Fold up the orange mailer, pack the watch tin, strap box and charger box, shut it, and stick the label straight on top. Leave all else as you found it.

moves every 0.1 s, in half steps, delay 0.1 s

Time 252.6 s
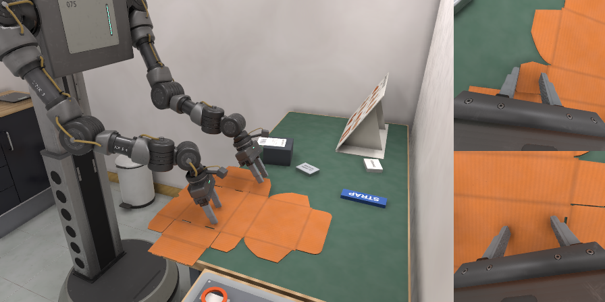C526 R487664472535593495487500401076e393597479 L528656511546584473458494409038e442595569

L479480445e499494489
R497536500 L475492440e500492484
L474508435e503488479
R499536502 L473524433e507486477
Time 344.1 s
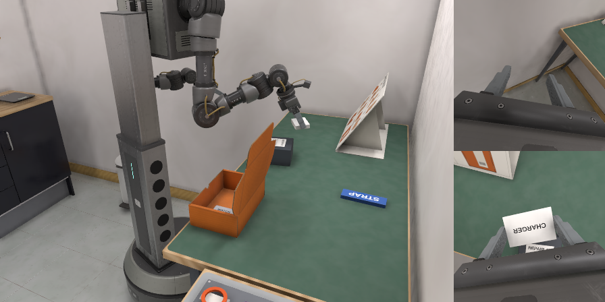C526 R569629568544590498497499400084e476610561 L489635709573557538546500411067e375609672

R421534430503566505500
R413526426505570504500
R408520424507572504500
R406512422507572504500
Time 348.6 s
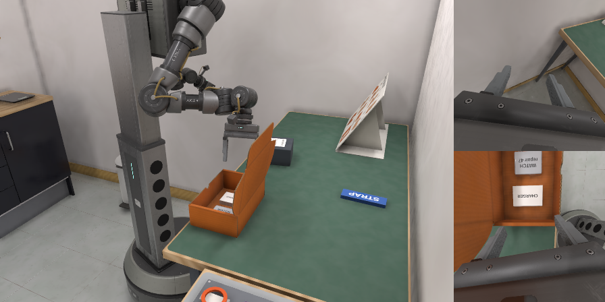C526 R506637507490593465403499523090e437586525 L490635709573557538546500411067e375609671

R602494569499450502497
R614498548497448503500
R621502525497448503497
R624504503497448503500
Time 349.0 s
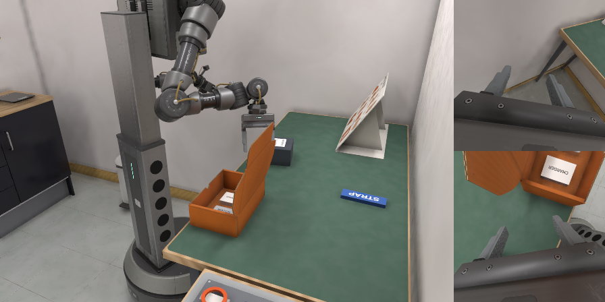C526 R524635524501592462401497490084e455589517 L490635709573557538546500411067e375609671

R621508482499454502497
R619510468497456500500
R617512455497460500497
R615514448497464500500
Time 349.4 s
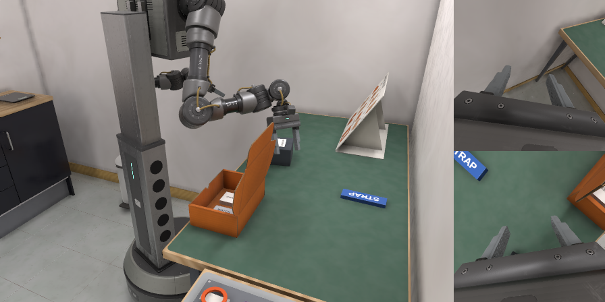C526 R553637522513592463412494453078e472598524 L490635709573557538546500411067e375609672

R609516443500468500497
R606516441501468498500
R603518435501470498496
R604518431503472497500
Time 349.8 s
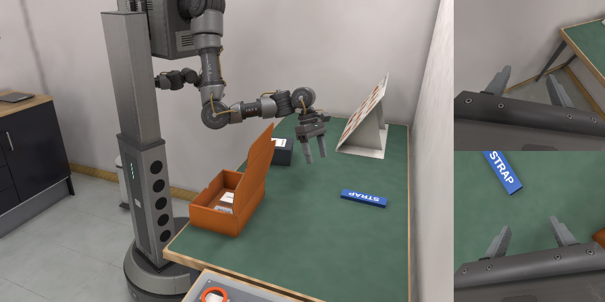C526 R576640511522592468427493432072e490606541 L490635709573557538546500411067e375609672

R602522427504474498500
R598526429505476497500
R591534430505474497500
R579540439505474494500
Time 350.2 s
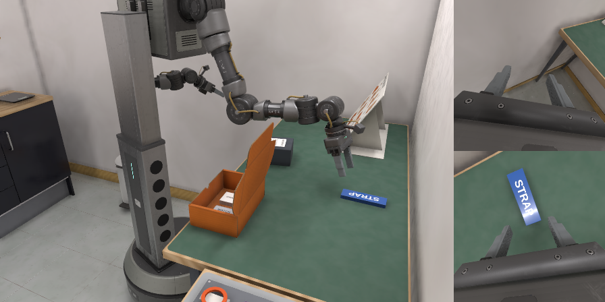C526 R598645497528593476441497419068e515602547 L490635709573557538546500411067e375609672

R548526462504482495500
hold
R498498499
hold
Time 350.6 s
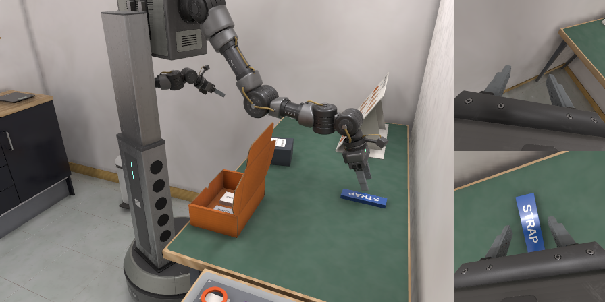C526 R609650488533593483452500412068e527594543 L490635708572557538546500411067e375609672

R498500499
hold
R503516500
R503540503
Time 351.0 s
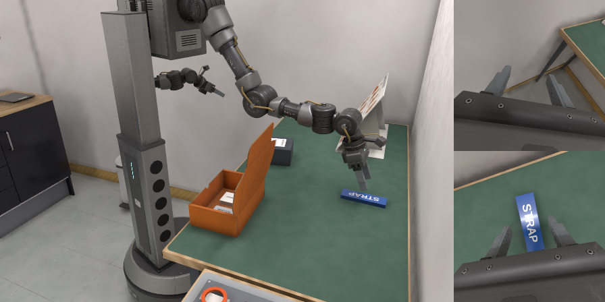C526 R609650488533593482452500412068e527595543 L490635709573557538546500411067e375609672

R502556504500502500497
R500558503
R500546500500500500497
R500530500
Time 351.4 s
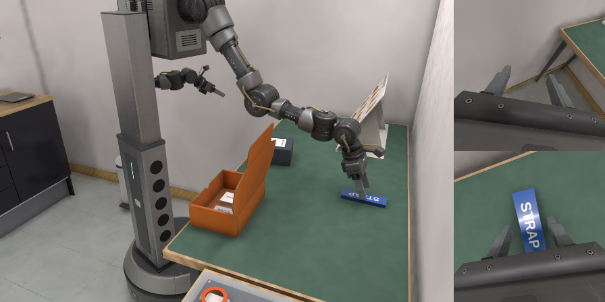C526 R609660489533593482451500413065e528593542 L490635709573557538546500411067e375609672

R500516500498500499497
hold
R499500502500500500497
hold
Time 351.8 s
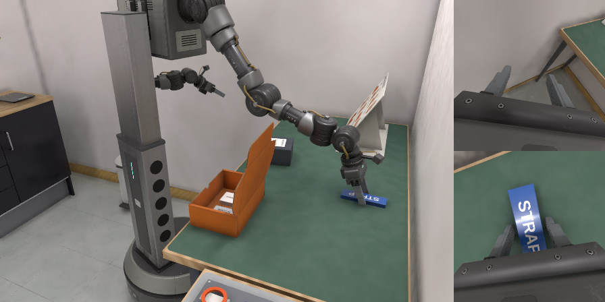C526 R609665489533593482451500413059e529593541 L490635709573557538546500411067e375609672

R500500500500500500497
hold
R500500500500500500497
hold
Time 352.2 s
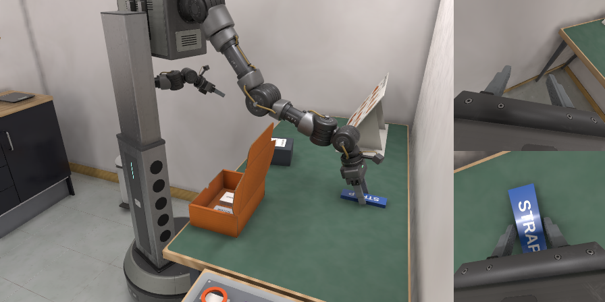C526 R609665489533593482451500413053e529593541 L490635709573557538546500411067e375609672

R500498500500500500497
hold
R500500500500500500497
hold
